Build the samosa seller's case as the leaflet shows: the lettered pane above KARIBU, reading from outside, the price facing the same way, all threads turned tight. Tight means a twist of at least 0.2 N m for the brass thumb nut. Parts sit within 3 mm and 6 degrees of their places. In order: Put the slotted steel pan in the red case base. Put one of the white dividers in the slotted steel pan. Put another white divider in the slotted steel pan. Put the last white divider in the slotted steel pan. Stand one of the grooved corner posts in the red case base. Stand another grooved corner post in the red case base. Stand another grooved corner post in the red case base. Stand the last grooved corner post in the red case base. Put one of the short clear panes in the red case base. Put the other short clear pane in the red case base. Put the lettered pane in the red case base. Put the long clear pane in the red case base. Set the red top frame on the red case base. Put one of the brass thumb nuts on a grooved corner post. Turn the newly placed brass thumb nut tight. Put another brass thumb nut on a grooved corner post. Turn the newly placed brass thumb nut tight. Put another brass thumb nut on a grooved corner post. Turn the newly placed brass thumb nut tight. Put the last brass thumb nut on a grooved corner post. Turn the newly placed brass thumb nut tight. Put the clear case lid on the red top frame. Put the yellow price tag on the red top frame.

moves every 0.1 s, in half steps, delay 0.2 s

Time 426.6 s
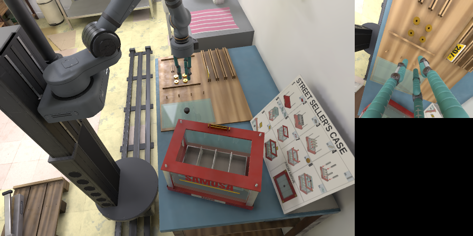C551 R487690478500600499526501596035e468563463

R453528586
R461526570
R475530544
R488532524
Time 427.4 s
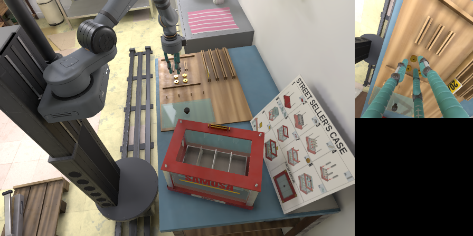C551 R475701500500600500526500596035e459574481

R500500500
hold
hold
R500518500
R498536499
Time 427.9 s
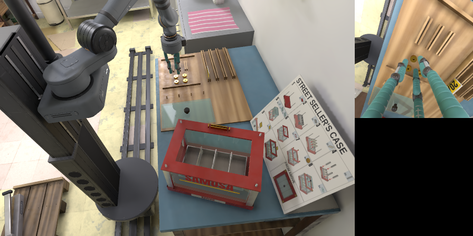C551 R475701500500600500526500596035e459574481

R498538499
R500530500
R500526500
R498524499
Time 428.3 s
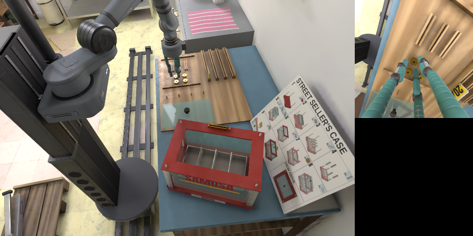C551 R475708500500600500526500596035e461580483

R500514500
hold
R502500501
R500500500500500500465
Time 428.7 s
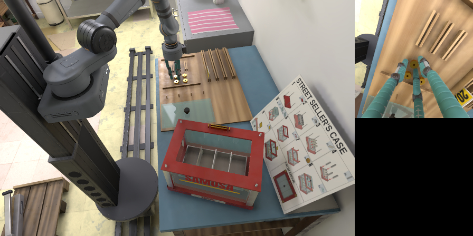C551 R475712500500600500526500596035e461583484

hold
hold
hold
hold
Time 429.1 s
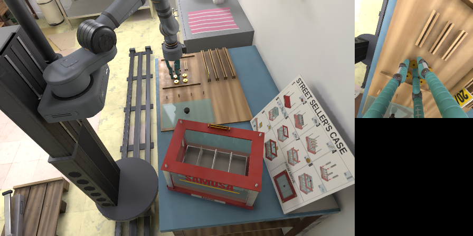C551 R475712500500600500526500596023e461583484

hold
hold
hold
R500474500
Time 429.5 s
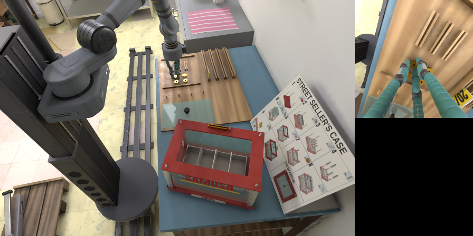C551 R475712500500600500526500596022e461583484

R500448500
R502438494
R504444483
R511456462
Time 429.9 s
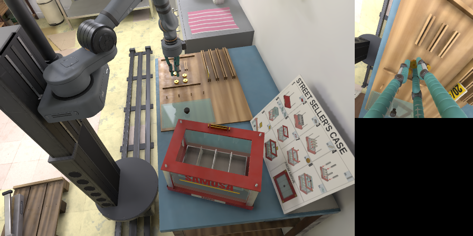C551 R475704500500600500526500596022e460578482

R519466438499504502500
R527466413
R532462398502504501500
R533458391500506500500
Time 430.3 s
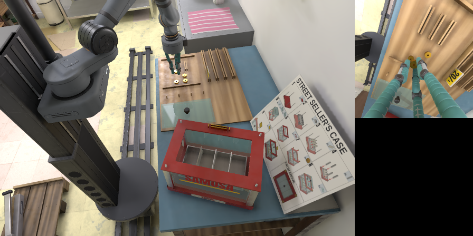C551 R478695490500600500528500596022e461568475

R531458387499506502500
R527460389499506502500
R524460389499506502500
R521458386
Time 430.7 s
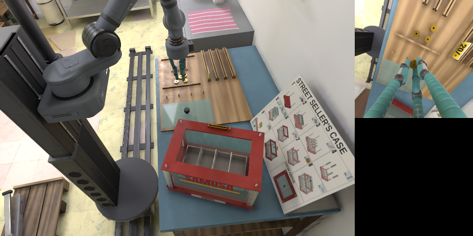C551 R485685463500600501532499595022e469556452

R518458387499504502500
R513460387499506502500
R510460387497506500500
R505458386497506500500
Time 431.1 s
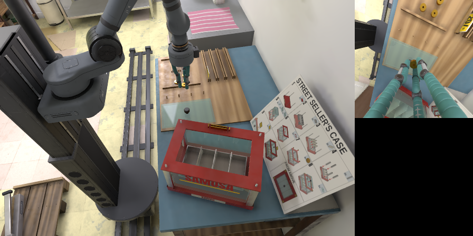C551 R489676439500600501535499594022e470547431

R503458386499506502500
R498458385499506502500
R495460385500504500500
R490460386500504500500
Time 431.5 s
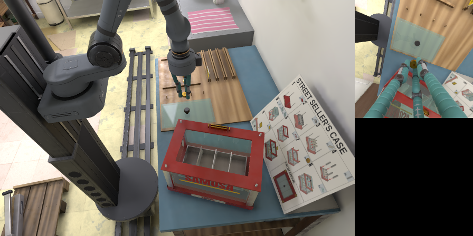C551 R490668417500600501539499592022e466542416

R487460386499506502500
R484460386497506500500
R480460388497504500500
R477460388499504502500
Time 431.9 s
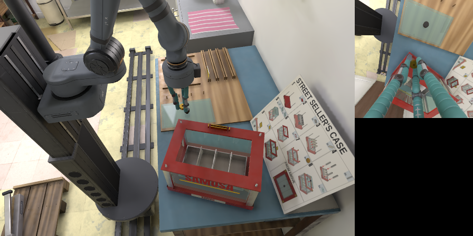C551 R487659392500600501542499591022e457537398

R474460388499506502500
R470462387500506500500
R468462390500504500500
R466466395499504502500
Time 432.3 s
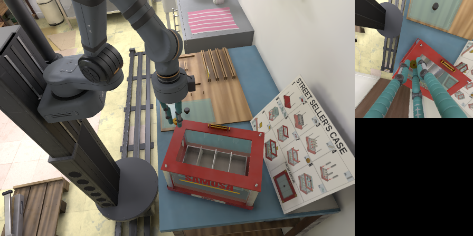C551 R482650368500600501545499589022e447534386

R470478400499504502500
R475512415499504502500
R481546431497504500500
R490558460
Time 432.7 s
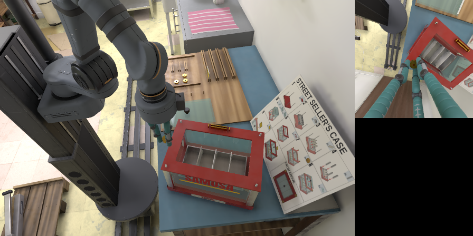C551 R475645346500600501548499588022e439533374

R496552486
R500530500
R500510503
hold
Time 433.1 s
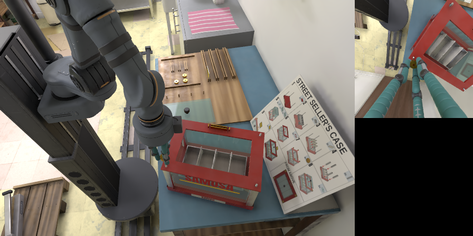C551 R472656338500600500549500587022e445536364

hold
hold
hold
hold
hold
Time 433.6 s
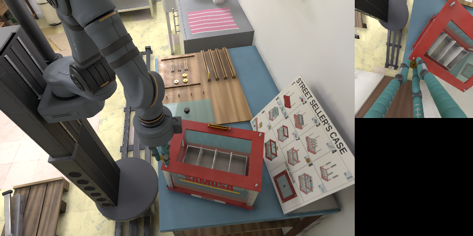C551 R473656338500600500549500587022e445537363

hold
R501516498
R501532498
R498536499
R498530499
R498522499
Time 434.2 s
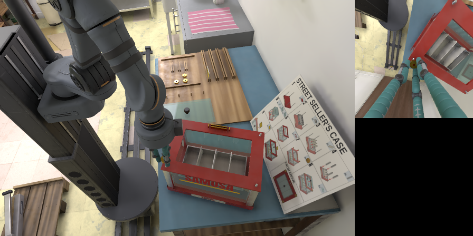C551 R473661338500600500549500587022e449539360

R499514502501492498500
R499506502501452498500
R499504502500406500500
R500504500500384500500
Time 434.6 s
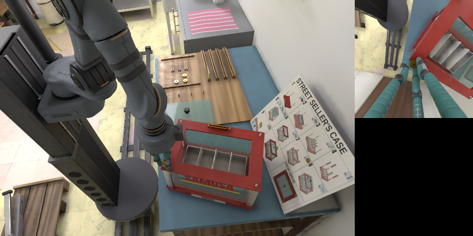C551 R472665338500600500547500588022e451540358

R500504500502380501500
R500504497502380501500
R501504498501378498500
R503504500501378498500
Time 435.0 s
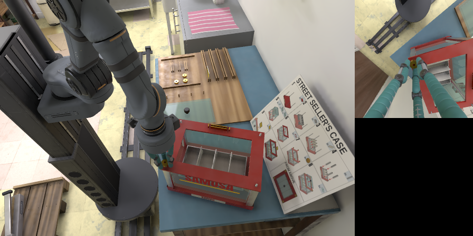C551 R472665338500600500473500596022e450540356

R502502501500380500500
R500502500501382498500
R500502500501390498500
R500502500501430498500
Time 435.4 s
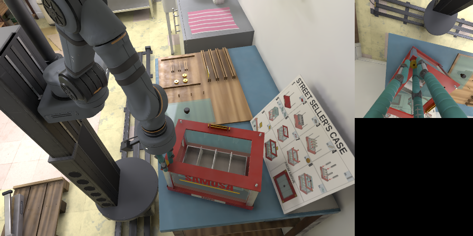C551 R473666338500600500408500539022e449541354

R500500500500474500500
hold
hold
R500506500
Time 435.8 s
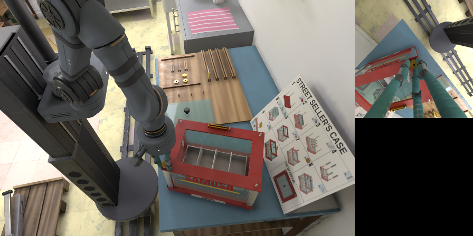C551 R472666338500600501401500487022e448541353

R500510500500508500500
R500508500500548500500
R500504500500592500500
R500504500499616502500
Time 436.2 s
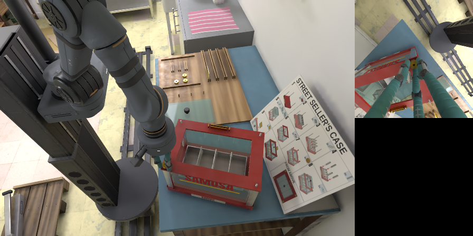C551 R472667338500600500401500489022e449541353

R500504500499622502500
R499504502500620500500
R499504502500620500500
R500504503500622503500
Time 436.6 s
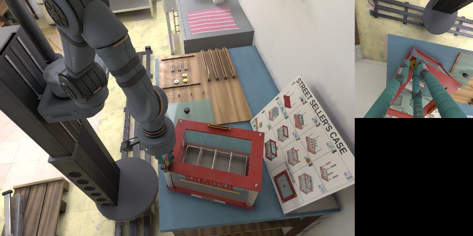C551 R472667338500600500428500569022e450541354

R500504503500622503500
R500504503499620502500
R500504503500620500500
R500504503500622500500
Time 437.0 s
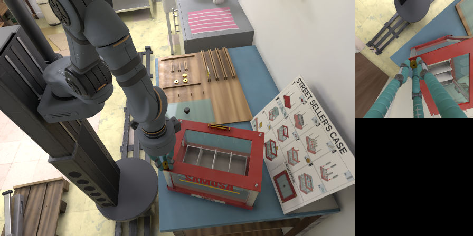C551 R472667338500600500497500600022e451541356

R500504503502622501500
R502504504502620501500
R502504504500620500500
R503504503499622502500
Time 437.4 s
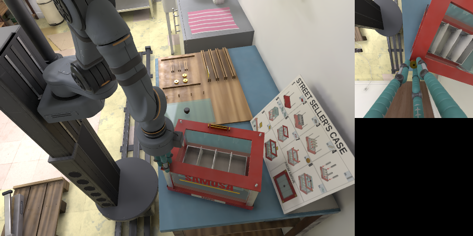C551 R472667338500600500582500557022e452542358

R503504503500622503500
R503504503500622500500
R503504503500620500500
R503504503500620500500
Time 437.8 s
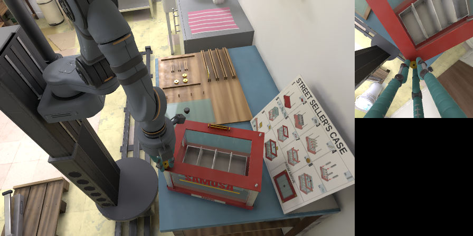C551 R472667338500600500599500483022e453542360

R503504503500622500500
R503504503500620503500
R503504503500620503500
R503504503499620502500
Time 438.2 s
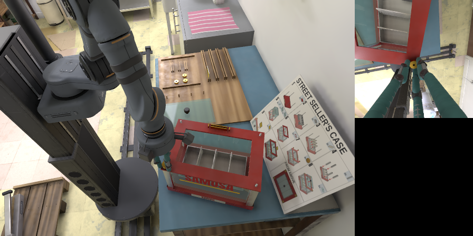C551 R472667338500600500549500413022e453543362

R502504501500620500500
R502504501500622500500
R502504501499614502514
R502504501500572500500
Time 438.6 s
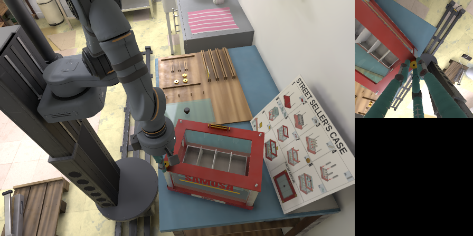C551 R472667338500600500464500407022e454544365

hold
R500502500500504500500
hold
hold
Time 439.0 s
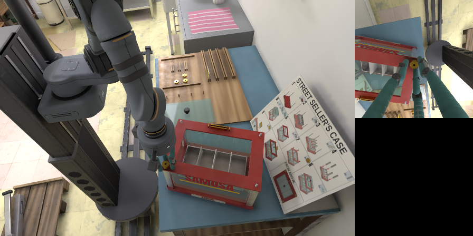C551 R472668338500600500421500439036e454545366

hold
hold
R500500500500452500500
R500500500500402500500
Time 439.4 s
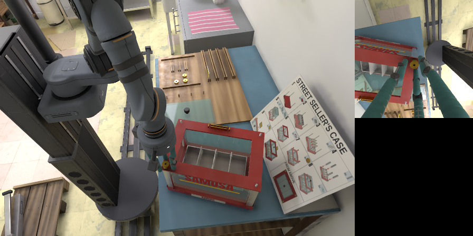C551 R472668338500600500421500439036e454545366

R498500499501382498500
R500498497501380498500
R501498498501380498500
R500500500500382500500
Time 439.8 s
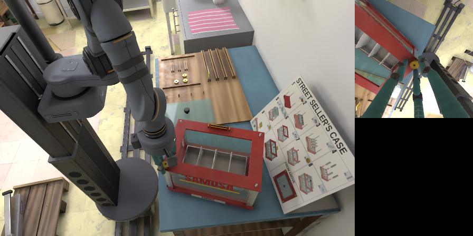C551 R472668338500600500477500403036e454545365

R499500502500382500500
R500500500501380498500
R501500498501380498500
R500500500501382498500
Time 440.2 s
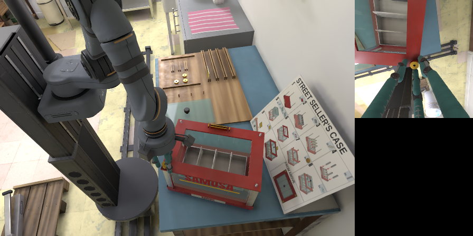C551 R472667338500600500561500421036e454544363

R500500500501382498500
R500500500501382498500
R500500500501380498500
R500498500501380498500
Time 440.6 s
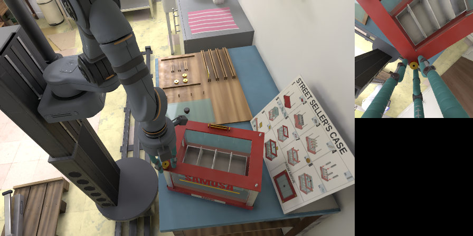C551 R472667338500600500600500497036e454543361

R500498500501380498500
R500500500501382498500
R500500500500382500500
R498500499500380500500
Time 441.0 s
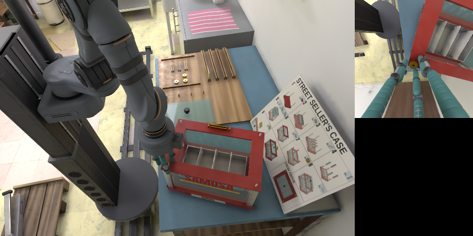C551 R473667338500600500565500576036e453542359

R500500500501380498500
R500500500501382498500
R500500500501382498500
R500500500500382500500
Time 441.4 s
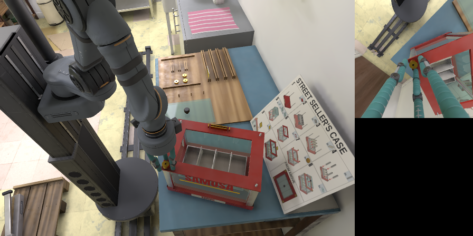C551 R473667338500600500483500598036e452541357

R500500500500380500500
R500500500501380498500
R498498499503382500500
R498498499500390500463
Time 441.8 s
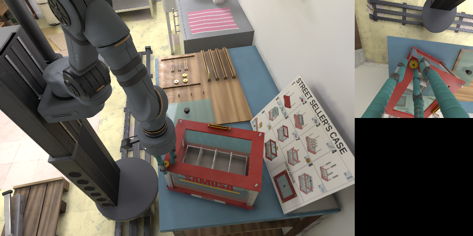C551 R473667338500600500413500549036e451541355

R500500500500430500500
hold
hold
R500500500500500500500
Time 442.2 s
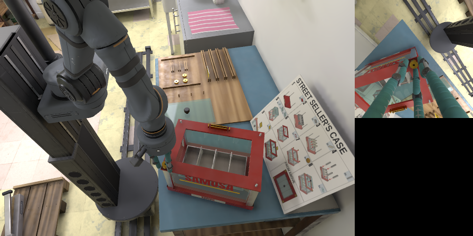C551 R472667338500600500401500487028e449541353

hold
hold
hold
R500500500500510500500
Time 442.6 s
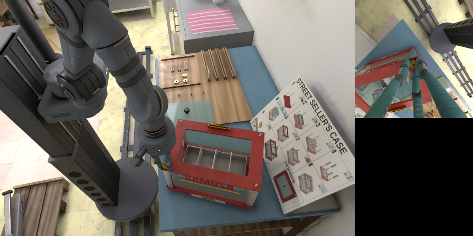C551 R472667338500600500401500486022e449541353

R500500500500550500500
R500500500500594500500
R500500500500614500500
R500500500500618500500
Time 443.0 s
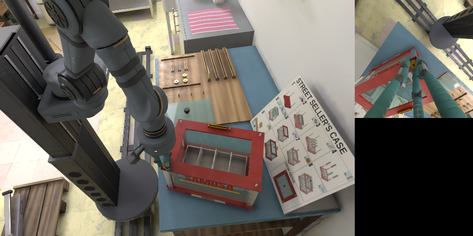C551 R472667338500600500402500522022e450541354

R500500500499620502500
R500500500499620502500
R500500500499618502500
R500500500500618500500
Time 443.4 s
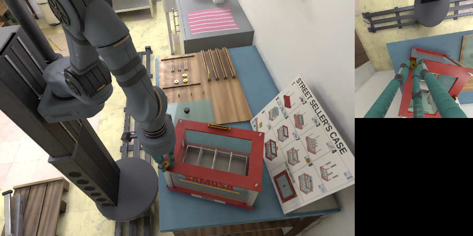C551 R472667338500600500456500590022e451541356

R500500500500620500500
R502500501502620501500
R500500503502618501500
R500500503499618502500
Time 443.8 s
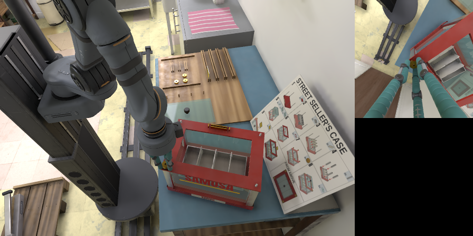C551 R472667338500600500531500595022e452541357

R500500503499618502500
R500500503500620500500
R500500503500620500500
R500500503502618501500
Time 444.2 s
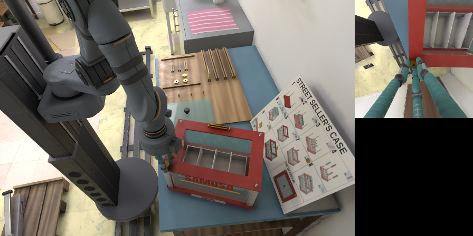C551 R472667338500600500597500526022e453542360

R500500503500618500500
R502500504499620502500
R502500504502620501500
R503500503502620501500
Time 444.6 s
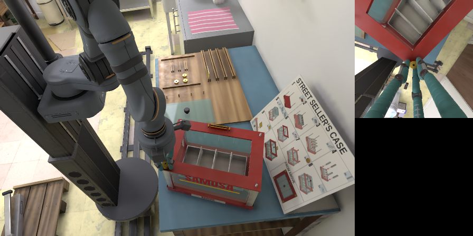C551 R472667338500600500581500442022e453543362

R503500503500618500500
R503500503499618502500
R503500503500620503500
R503502503500620500500
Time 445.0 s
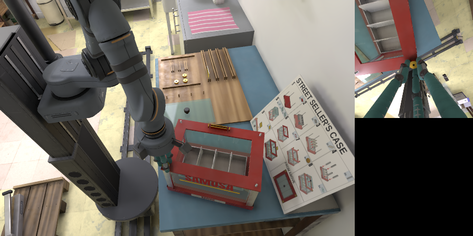C551 R472667338500600500517500402022e453544364

R503502503500618500500
R503502503500610500514
R503502503500570500500
R503500503502526501500
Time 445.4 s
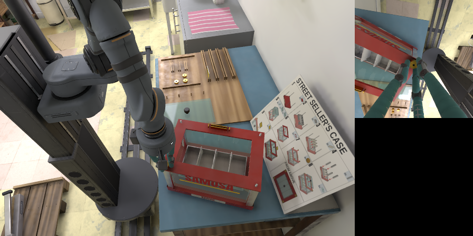C551 R472667338500600500428500430023e453545366

hold
hold
hold
hold
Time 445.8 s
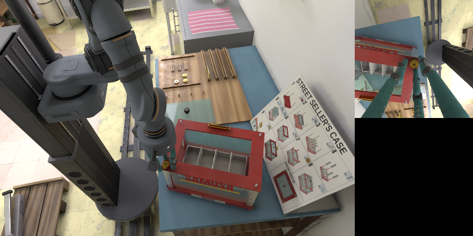C551 R472667338500600501421500439036e454546366

hold
R500500500498450499500e501494490
R500500500498402499500
R500502497500382500500
R500500500501382498500
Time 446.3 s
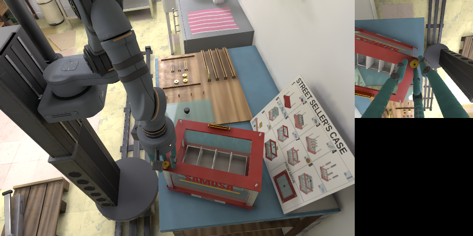C551 R472667338500600500438500422036e454545366

R500500500501380498500
R500500500501380498500
R500500500501382498500
R500500500501382498500
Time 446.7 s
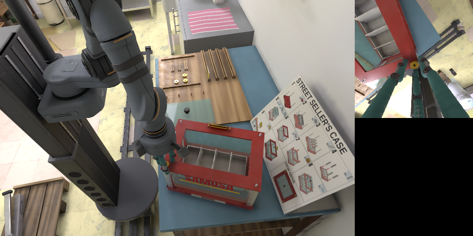C551 R472667338500600500521500402036e454544364

R500500500501380498500
R500500500501380498500
R498500499501382498500
R498500499501382498500
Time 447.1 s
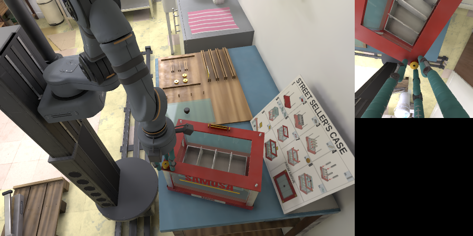C551 R473667338500600500589500455036e454543361

R500500500501382498500
R500500500501380498500
R500500500501380498500
R500500500501382498500
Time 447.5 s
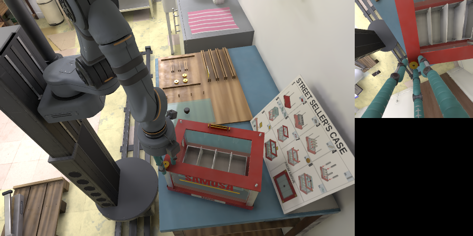C551 R472667338500600501586500550036e453542359

R500500500501382498500
R500500500501380498500
R500500500501380498500
R500500500501380498500
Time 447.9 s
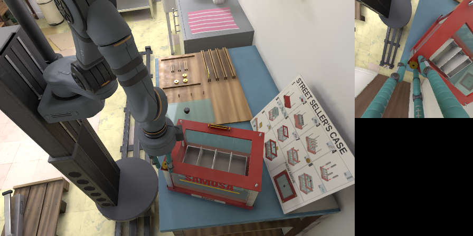C551 R472667338500600501516499599036e452542357

R500500500501382498500
R500500500500382500500
R498500499500382500500
R500500500501382498500
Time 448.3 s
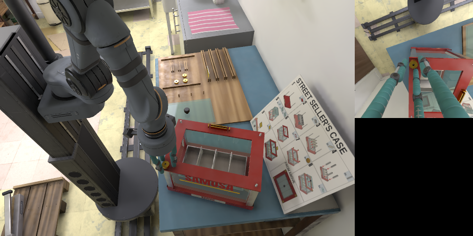C551 R473667338500600501442499582036e451541355

R500500500501380498500
R498500499501388498463
R500500500501430498500
hold
